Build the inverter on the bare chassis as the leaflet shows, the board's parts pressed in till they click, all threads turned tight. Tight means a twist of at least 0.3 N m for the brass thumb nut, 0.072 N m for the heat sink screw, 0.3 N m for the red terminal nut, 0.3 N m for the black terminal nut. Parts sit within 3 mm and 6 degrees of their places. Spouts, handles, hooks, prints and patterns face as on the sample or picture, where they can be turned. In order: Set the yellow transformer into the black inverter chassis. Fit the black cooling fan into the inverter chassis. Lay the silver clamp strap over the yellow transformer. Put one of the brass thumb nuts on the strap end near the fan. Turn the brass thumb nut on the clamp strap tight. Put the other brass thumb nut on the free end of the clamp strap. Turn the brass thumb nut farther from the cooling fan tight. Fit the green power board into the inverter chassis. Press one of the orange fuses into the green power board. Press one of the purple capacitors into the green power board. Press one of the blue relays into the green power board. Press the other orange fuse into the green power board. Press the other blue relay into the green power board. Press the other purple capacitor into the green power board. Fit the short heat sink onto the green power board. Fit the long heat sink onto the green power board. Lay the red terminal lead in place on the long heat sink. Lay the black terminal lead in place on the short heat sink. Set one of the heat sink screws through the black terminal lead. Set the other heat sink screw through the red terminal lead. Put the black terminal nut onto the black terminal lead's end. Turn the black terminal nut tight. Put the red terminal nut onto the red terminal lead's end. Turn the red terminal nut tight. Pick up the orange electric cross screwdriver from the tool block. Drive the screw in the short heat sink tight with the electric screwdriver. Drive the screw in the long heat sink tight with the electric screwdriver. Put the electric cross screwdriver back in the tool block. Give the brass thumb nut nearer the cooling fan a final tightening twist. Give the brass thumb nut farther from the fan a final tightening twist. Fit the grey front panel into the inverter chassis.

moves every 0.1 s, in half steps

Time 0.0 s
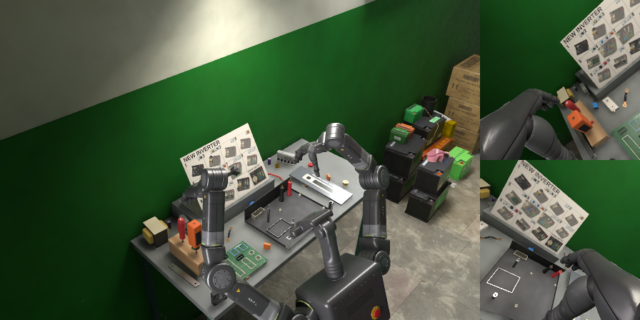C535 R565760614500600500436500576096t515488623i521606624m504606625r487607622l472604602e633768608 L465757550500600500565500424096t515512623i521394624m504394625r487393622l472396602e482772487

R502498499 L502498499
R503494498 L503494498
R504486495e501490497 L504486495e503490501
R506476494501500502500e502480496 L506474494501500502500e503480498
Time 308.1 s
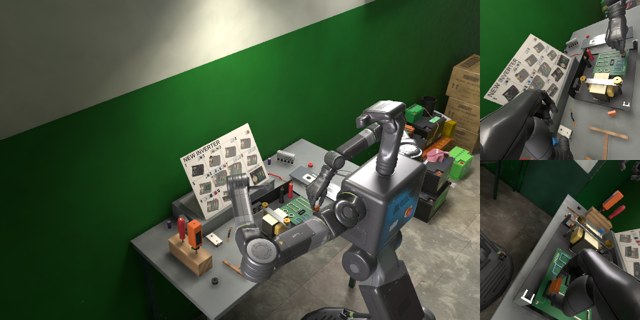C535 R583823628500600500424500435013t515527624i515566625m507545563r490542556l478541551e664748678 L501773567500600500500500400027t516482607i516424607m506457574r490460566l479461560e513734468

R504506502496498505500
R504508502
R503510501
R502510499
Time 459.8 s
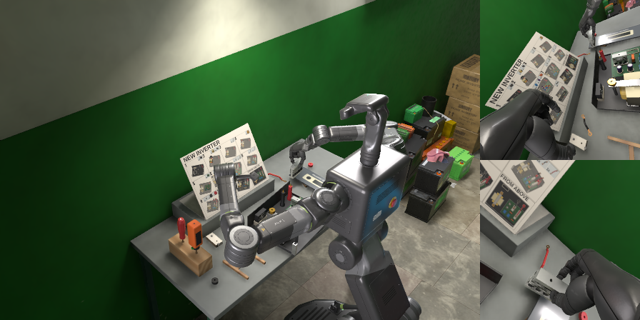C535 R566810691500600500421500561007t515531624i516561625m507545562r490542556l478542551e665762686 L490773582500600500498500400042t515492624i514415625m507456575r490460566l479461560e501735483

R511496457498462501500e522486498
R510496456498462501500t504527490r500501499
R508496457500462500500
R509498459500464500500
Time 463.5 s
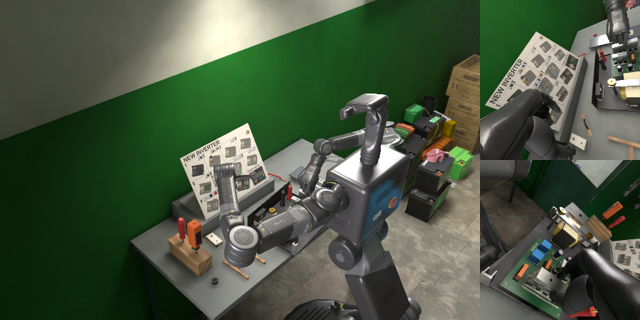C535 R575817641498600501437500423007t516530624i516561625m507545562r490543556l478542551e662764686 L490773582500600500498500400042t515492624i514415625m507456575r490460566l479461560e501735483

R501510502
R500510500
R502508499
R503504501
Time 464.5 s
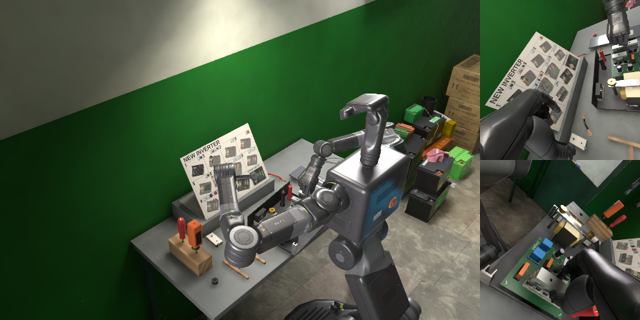C535 R575819641498600501436500423007t516530624i516561625m507545562r490543556l478542551e662765686 L490773582500600500498500400042t515492624i514415625m507456575r490460566l479461560e501735483

R503500501501500502500t505532486i506468485
R503504501t506542478i508460476
R504506502502500503500t506543476i509459474
R504506502t507544476i510458474
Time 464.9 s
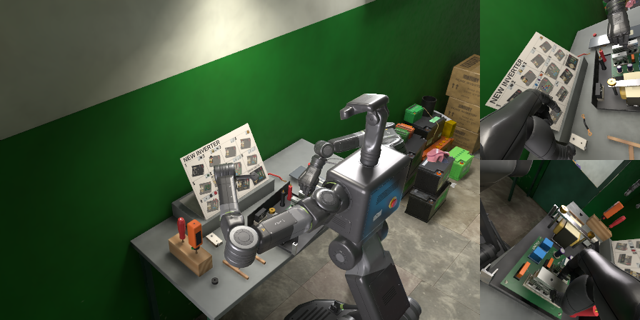C535 R575819641496600502437499423006t516532624i515562625m507545562r490543556l478542551e663765685 L490773582500600500498500400042t515492624i514415625m507456575r490460566l479461560e501735483

R504506502501500502500i510457473
hold
hold
R501510502
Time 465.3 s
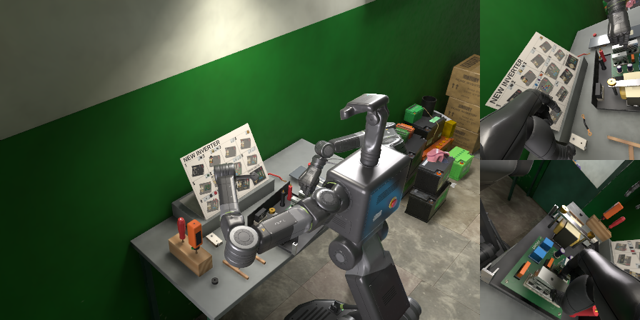C535 R576819641496600502437499423006t516532623i515562625m507545562r490543556l478542551e663764685 L490773582500600500498500400042t515492624i514415625m507456575r490460566l479461560e501735483

R502514503
R502514503t506541477
hold
hold
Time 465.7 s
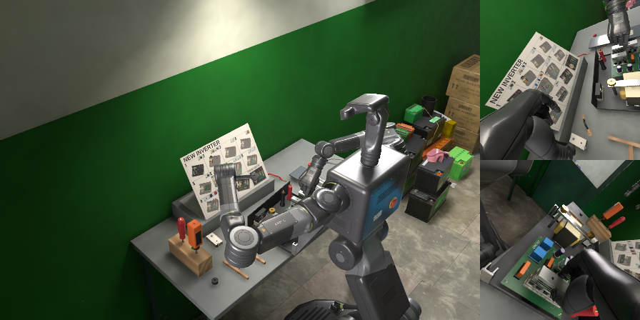C535 R575819641495600502437499423005t516534623i515564625m507545562r490543556l478542551e663765685 L490773582500600500498500400042t515492624i514415625m507456575r490460566l479461560e501735483

R503516505t506540479i510454472
R504520507
R504520507t505540478i510454473
hold
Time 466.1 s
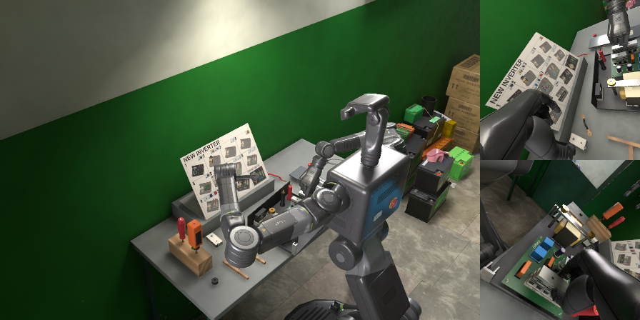C535 R576820641495600502437498423005t516534623i515564625m507545562r490543556l478542551e664765685 L491773582500600500498500400042t515492624i514415625m507456575r490460566l479461560e501735483

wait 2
R502516503t504532485i507463482
R502512503t501511496i502486496
R500508504t500499500i500501500
R500506504t500499500
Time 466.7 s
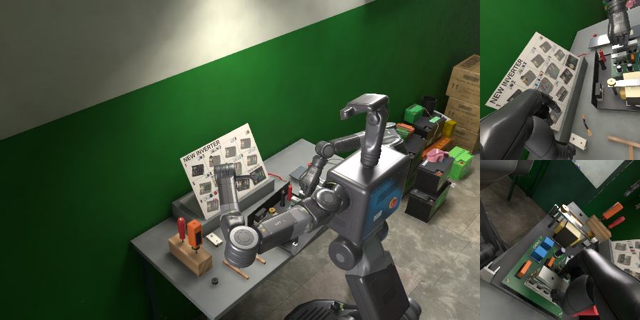C535 R576820642495600502437499423007t515532623i515564626m507545562r490543556l478542551e664765685 L490773582500600500498500400042t515492624i514415625m507456575r490460566l479461560e501736483

Rt500499500i500502500
R502502503t500498500i500501500
Rt500494500i500504500m500500502r500499501l500499501
R503498501t500494501i500504500m500499506r500499502l500500503
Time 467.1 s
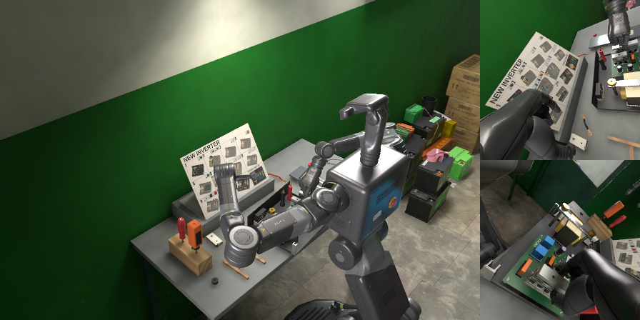C535 R576820642496600502437499423012t515529623i515568626m507545563r490543556l478541551e664765685 L490773582500600500498500400042t515492624i514415625m507456575r490460566l479461560e501736483

R503494501t500495501i500504499m500498507r500499505l500499503
R500476500i500500499m500499507r500499504l501497504
R498458504m499500506r500499506l501498505
R490448521502498503500i500498500r500499505l500500503
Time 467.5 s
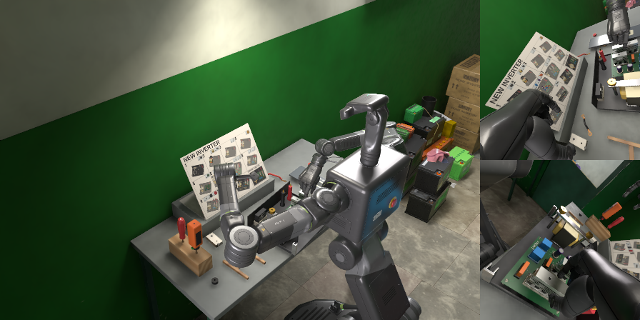C535 R576816642496600502436499423017t515525624i515570625m507543572r490541561l479539556e664763686 L490773582500600500498500400042t515492624i514415625m507456575r490460566l479461560e501735483

R478450543503496505500r500499505l500501503
R464472566505494508500m500500501r500500502l500500502
R452496581506492510500r500500501
R449508587506492510500
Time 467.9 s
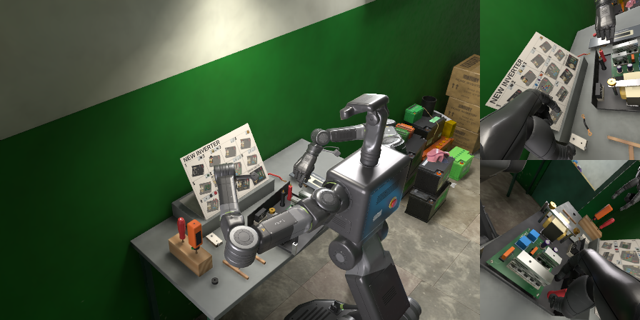C535 R570810653491599505439499421017t515524624i515570625m506543573r490540566l478539559e661761687 L490773582500600500498500400042t515492624i514415625m507456575r490460566l479461560e501735483

R448510590508492512500e467504504
R450510589508492512500e464502504
R452510588509492511500
R452508588509490511500
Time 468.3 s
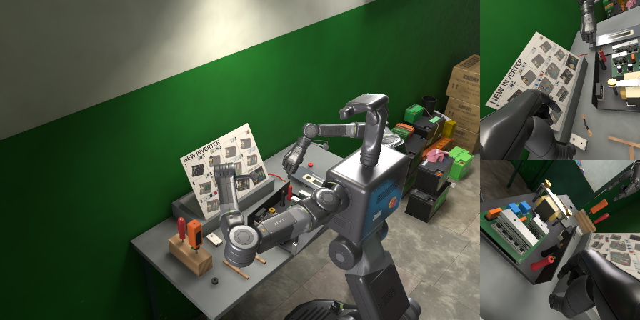C535 R557812675482598510445498416017t515524624i515570625m506543574r490540566l478539559e653763687 L490773582500600500498500400042t515492624i514415625m507456575r490460566l479461560e501735483

R451508586508490512500
R450508589508492512500
R452512585509494511500
R458526575508494509500
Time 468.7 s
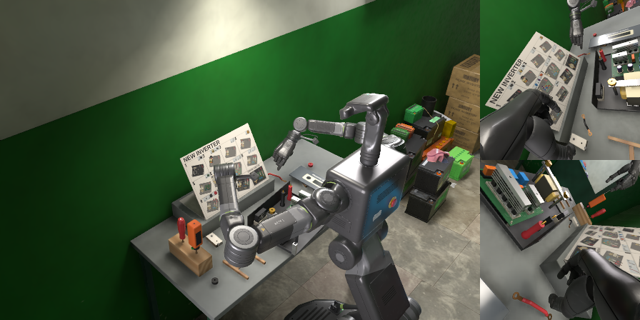C535 R546814694473595514451499413017t515524624i515570625m506543574r490540566l478539559e640765687 L490773582500600500498500400042t515492624i514415625m507456575r490460566l479461560e501735483

R468538558507494507500
R484542534e467510490
R496538512504500502500e487510494
R504522502
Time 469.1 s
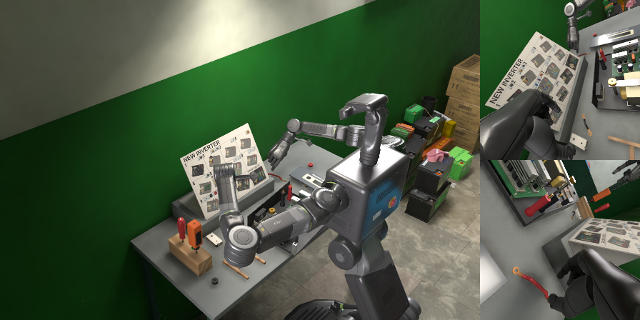C535 R541823702470594516453500412017t515524624i515570625m506543574r490540566l478539559e632768685 L490773582500600500498500400042t515492624i514415625m507456575r490460566l479461560e501735483

hold
hold
R502498499
R500502500t500502500i500499500
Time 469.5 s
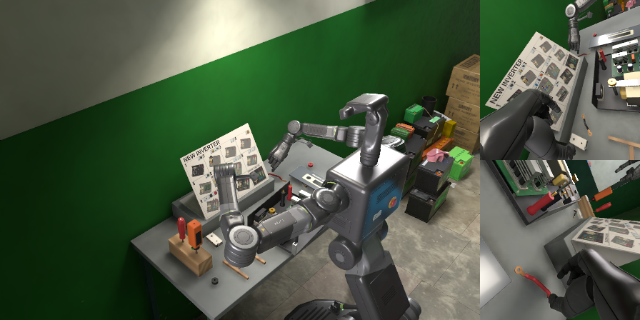C535 R541824702470594516453500412017t515524624i515570625m506543574r490540566l478539559e632768685 L490773582500600500498500400042t515492624i514415625m507456575r490460566l479461560e501735483

R502524499t500504500i500496500
R502546499
R502552499t500499500i500500501
R503540501t500510498i501490498m500500499r500500499l501500499
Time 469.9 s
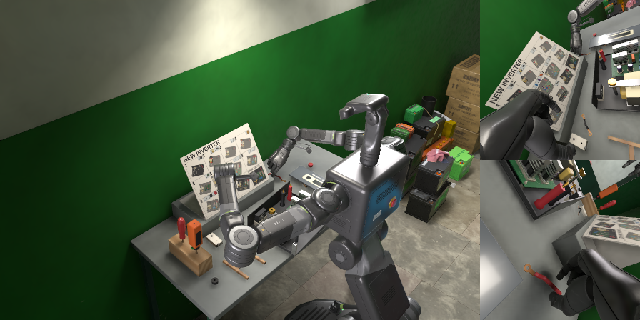C535 R541832702470594516453500412012t515528624i515567625m506543574r490540566l478539559e630772683 L490773582500600500498500400042t515492624i514415625m507456575r490460566l479461560e501735483

R504522500t500501500i500498500m500501501r500500501l501500500
Rt501509498i501490497m500501500r500500499l500500499
Rt500496501i499504501m500500501r500500501l500500501
hold
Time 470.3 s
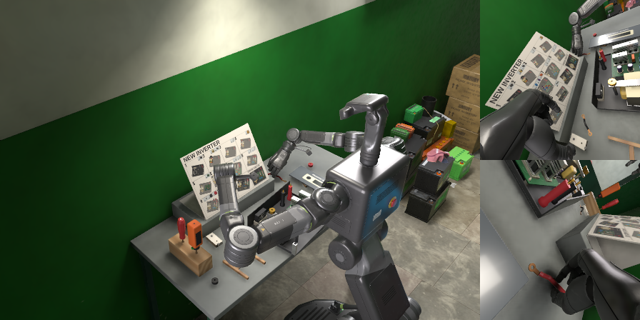C535 R541835702470594516453500412003t516533623i516560624m506544574r490540565l479539559e630773682 L490773582500600500498500400042t515492624i514415625m507456575r490460566l479461560e501735483

hold
Ri500502500
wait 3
Rt500503500i500499500
Rt500505500i500497500
Ri500497500
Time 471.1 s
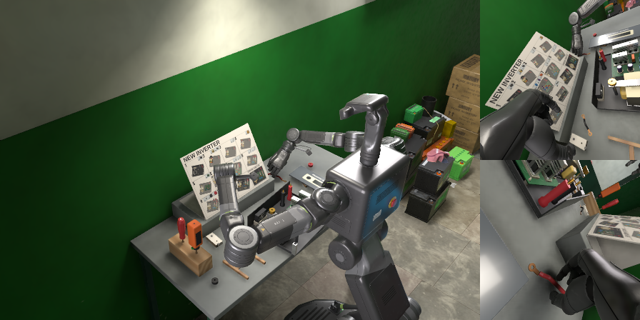C535 R541835702470594516453500412009t515530624i516565625m506543574r490540566l479539560e630773682 L490773582500600500498500400042t515492624i514415625m507456575r490460566l479461560e501735483

Rt500504500i500496500
Rt500504500i500496500
Ri500496500
Rt499504500i500496500
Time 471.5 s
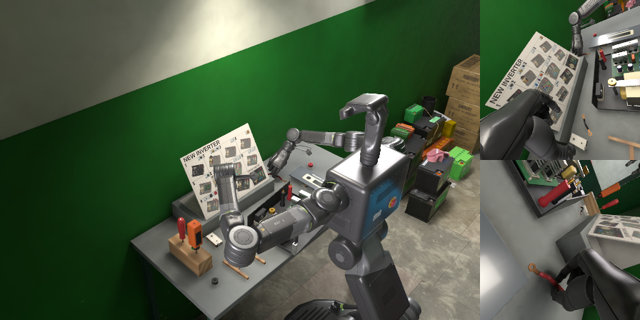C535 R541835702470594516453500412001t515536624i516560625m506543574r490540566l479539560e630773682 L490773582500600500498500400042t515492624i514415625m507456575r490460566l479461560e501735483

Rt500504500i501496500
Rt500504500i501496500
Rt500502499i500497499
Rt501506497i501493497m500500498r500500498l500500498
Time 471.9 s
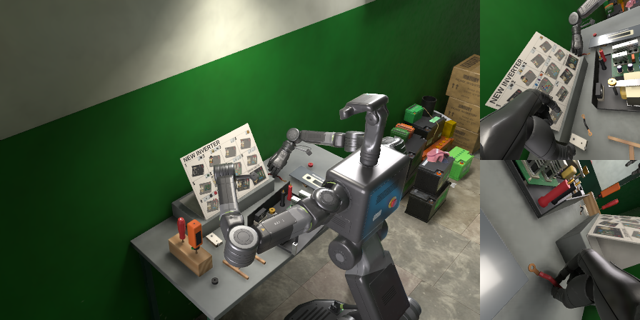C535 R541835702470594516453500412000t515537625i516558626m506543574r490540566l479539560e630773682 L490773582500600500498500400042t515492624i514415625m507456575r490460566l479461560e501735483

Rt501510496i501490496m500500497r500500497
Rt501511496m500500497l501500497
Rm500500497r500500497
Rm500500497r500500497l501501497
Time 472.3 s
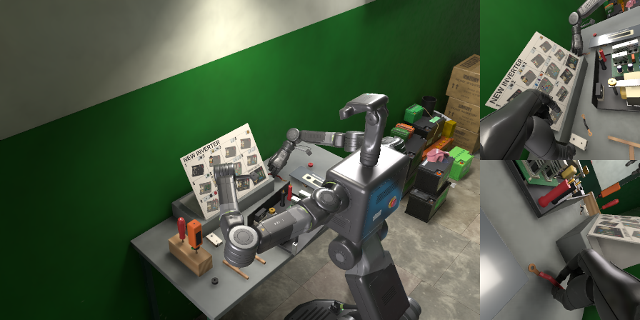C535 R541835702470594516453500412000t515538624i516556625m506543571r491540563l479539557e630773682 L490773582500600500498500400042t515492624i514415625m507456575r490460566l479461560e501735483

Rm500500497
Rm500500497r500500497l500500498
R502494499m500500497l500500498
R502472499m500500497r499500497l500500498
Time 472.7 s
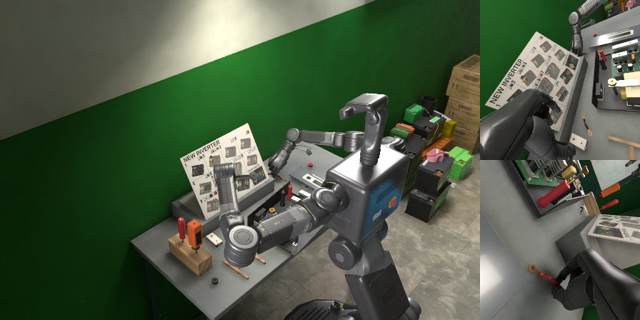C535 R541834702470594516453500412000t515538624i516556625m506544567r491540559l479540554e630773682 L490773582500600500498500400042t515492624i514415625m507456575r490460566l479461560e501735483

R504446500
R505422497498506501500m500500497r500501498l500501498e527464520
R506410491498512501500
R509424485500524500500
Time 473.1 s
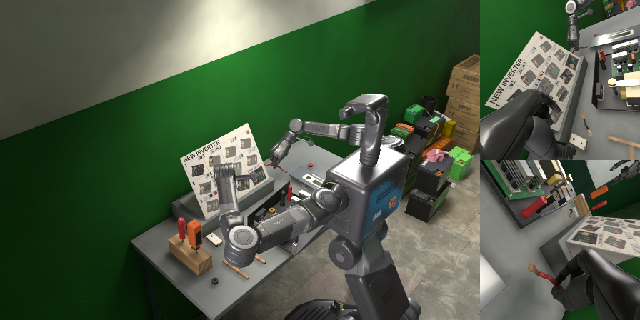C535 R542818701470594518447500415000t515538624i516556625m507544564r491541557l479541552e635767686 L490773582500600500498500400042t515492624i514415625m507456575r490460566l479461560e501736483

R512452478500534500500t502510497m500501499r499501499l500501499
R513470475500538500500
R513478475498538501500
R511486476498538501500r500502499
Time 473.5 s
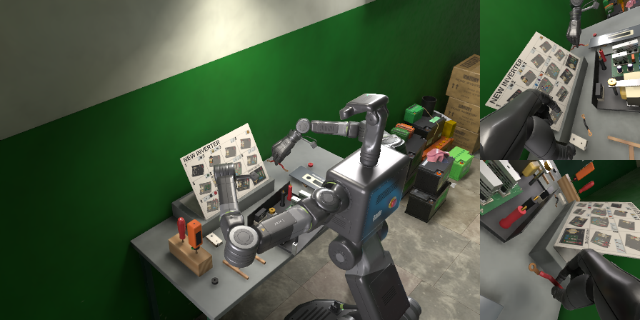C535 R544812696476594525428500430000t515538624i516557625m507545563r490542556l478542551e646763688 L490773582500600500498500400042t515492624i514415625m507456575r490460566l479461560e501736483

R511490476498538501500
R509490477500538500500
R509492477500538500500
R510490479498538501500
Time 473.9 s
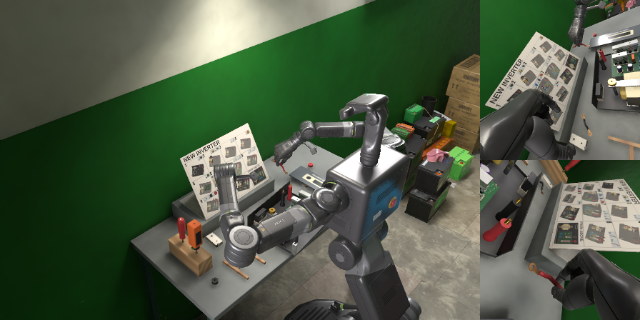C535 R546811692483594531412500453000t515538624i516557625m507545563r490543556l478542551e651761688 L490773582500600500498500400042t515492624i514415625m507456575r490460566l479461560e501736483

R512492478497540499500
R510492479499540498500
R509492480500538500500
R509492480500538500500
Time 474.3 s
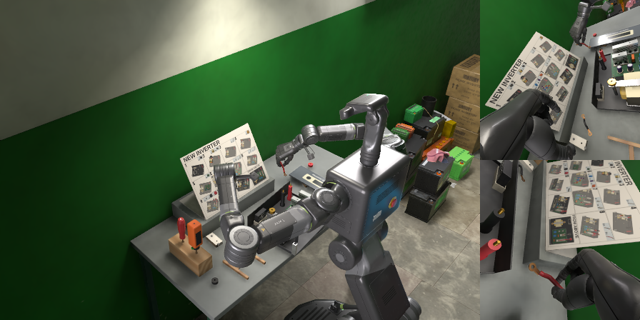C535 R548809687494594534401500483000t515538624i516557625m507545563r490543556l478542551e652762688 L490773582500600500498500400042t515492624i514415625m507456575r490460566l479461560e501736483

R510492479500540500500e487506499
R509492477500540500500
R509490477500538500500
R510492479500538500500
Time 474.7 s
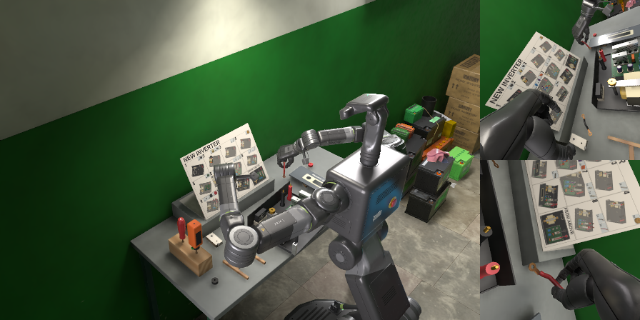C535 R550808683503594534400500509000t515538624i516557625m507545563r490543556l478542551e649764687 L490773582500600500498500400042t515492624i514415625m507456575r490460566l479461560e501736483

R510492479500538500500
R510492479500538500500
R510492479500540500500
R510492479499538498500
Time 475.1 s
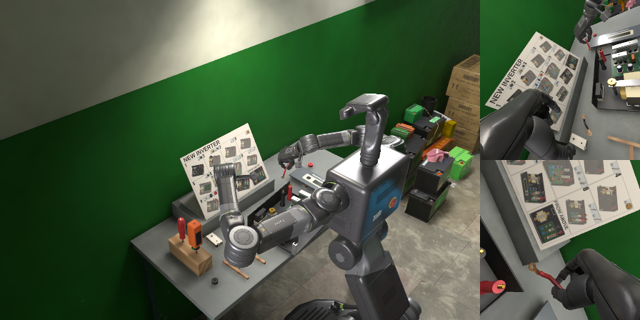C535 R553806678512594532407499537000t515538624i516557625m507545563r490543556l478542551e642768686 L490773582500600500498500400042t515492624i514415625m507456575r490460566l479461560e501736483

R510492479499538498500
R510490479500538500500
R510490479500538500500e455506489
R511492481500538500500
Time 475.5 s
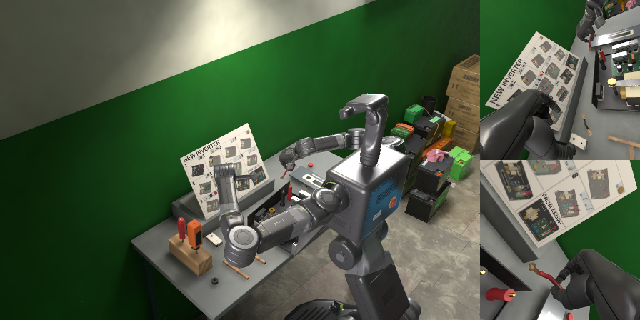C535 R555805673520594526421500562000t515538624i516557625m507545563r490543556l478542551e633770684 L490773582500600500498500400042t515492624i514415625m507456575r490460566l479461560e501735483

R511492481502538499500
R510492479499538498500e453496490
R510492479499538498500e452444510
R511492481500538500500e451400520
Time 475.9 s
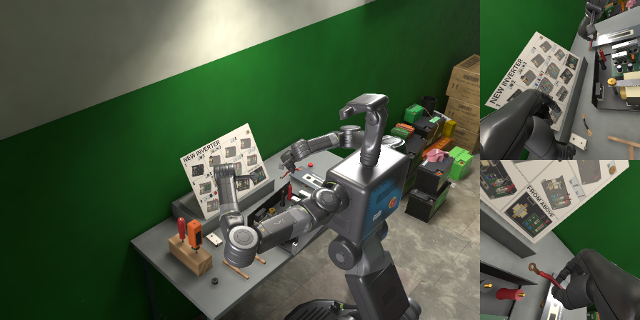C535 R557803668528594519445500583000t515538624i516557625m507545563r490543556l478542551e623767683 L490773582500600500498500400042t515492624i514415625m507456575r490460566l479461560e501735483

R513490482500538500500e451394512
R513490482499540498500e451406501
R513492482499540498500e455422493
R513490482500540500500e463436490
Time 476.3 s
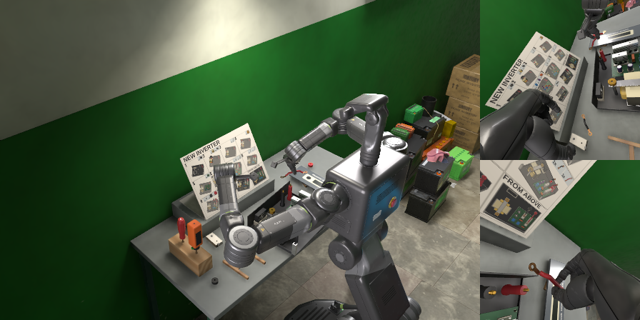C535 R560802664533594510471500596000t515538624i516557625m507545563r490543556l478542551e613747684 L490773582500600500498500400042t515492624i514415625m507456575r490460566l479461560e501735483

R513490482500538500500e465448487
R513492482498538501500e469456484
R513492482498538501500e470462483
R513492482500538500500e473466484
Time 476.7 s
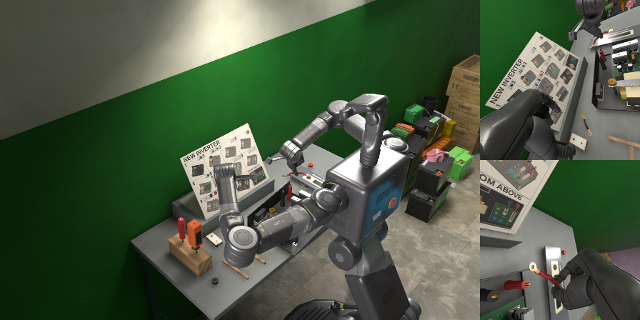C535 R562800660534594501496500600000t515538624i516557625m507545563r490543556l478542551e607736681 L490773582500600500498500400042t515492624i514415625m507456575r490460566l479461560e501736483

R513492482499538498500e477476486
R511488481500538500500e479468485 Le502494499
R513492482500538500500e479462482
R513492482500538500500e481458481
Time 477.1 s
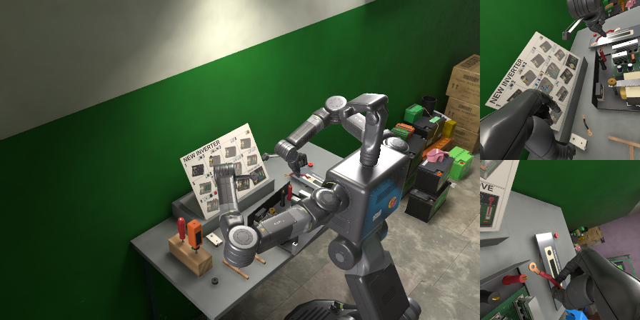C535 R564799655533594492524500597000t515538624i516557625m507545563r490543556l478542551e602730678 L490773582500600500498500400042t515492624i514415625m507456575r490460566l479461560e501735483

R514492481498538501500e488460484
R515496479498538501500e486462483
R514502481499538498500e485464481
R513516482499536498500e484478482
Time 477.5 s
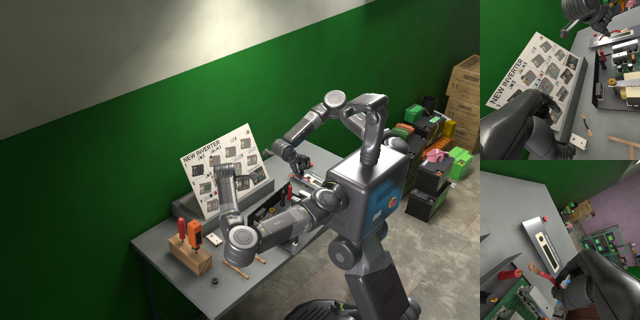C535 R566799650529594482554500584000t515538624i516557625m507545563r490543556l478542551e600721674 L490773582500600500498500400042t515492624i514415625m507456575r490460566l479461560e501735483

R513532482500532500500e487504491
R510540489500518500500
R505540497500506500500
R503526501
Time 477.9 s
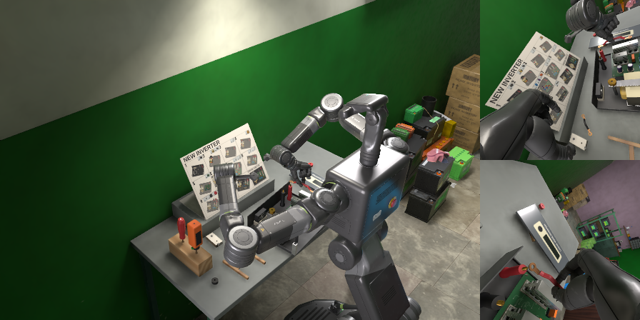C535 R567807648527594478563500578000t515538624i516557625m507545563r490543556l478542551e597724673 L490773582500600500498500400042t515492624i514415625m507456575r490460566l479461560e501735483

hold
hold
hold
R503500501498498501500
R501502502498496501500
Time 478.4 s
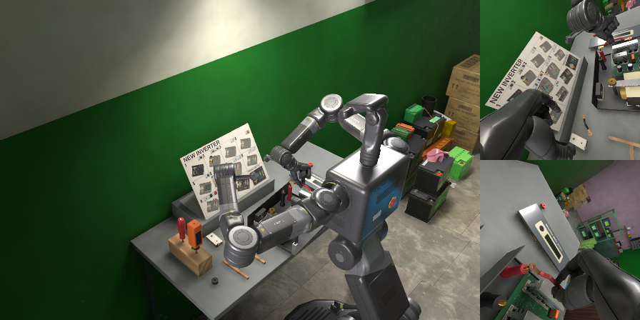C535 R567808648527594478563500578000t515538624i516557625m507545563r490543556l478542551e597725673 L490773582500600500498500400042t515492624i514415625m507456575r490460566l479461560e501735483

R500502500500494500500
R500502500
R501500502500498500500
hold
R503498501
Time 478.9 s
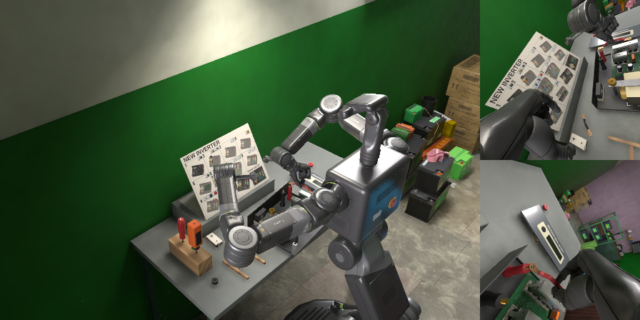C535 R567809648527594479560500580000t515538624i516557625m507545563r490543556l478542551e597725673 L490773582500600500498500400042t515492624i514415625m507456575r490460566l479461560e501735483

hold
hold
R502504499
R503510498501500502500
R504512500
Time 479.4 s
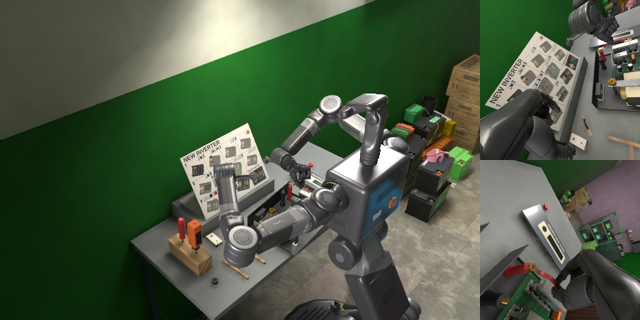C535 R567810648527594479560500580000t515538624i516557625m507545563r490543556l478542551e596726673 L490773582500600500498500400042t515492624i514415625m507456575r490460566l479461560e501735483

R503510501
R503506501
Rt501509497i502490496
hold
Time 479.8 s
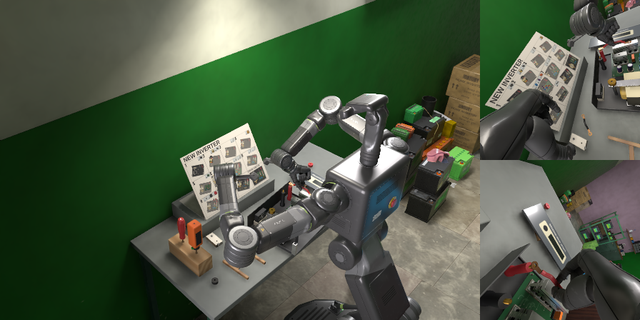C535 R567811648527594479560500580000t515538624i516556625m507545563r490543556l478542551e596727673 L490773582500600500498500400042t515492624i514415625m507456575r490460566l479461560e501735483

hold
R501498502499500498500
R501496502497498495500
R500496500495498496500
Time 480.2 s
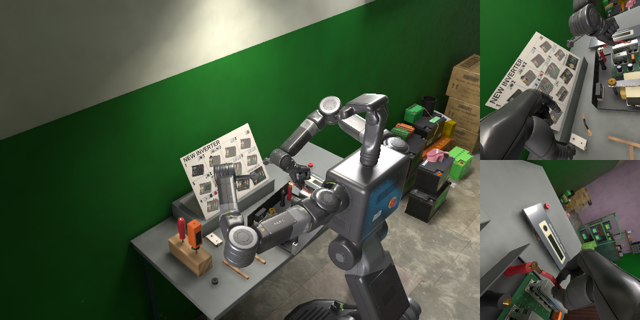C535 R567811648529593478560500580000t516538624i517556625m507545563r490543556l478542551e596727673 L490773582500600500498500400042t515492624i514415625m507456575r490460566l479461560e501735483

R500494500495498496500
R501494502497500495500
R501494502497500495500
R501496502497498495500
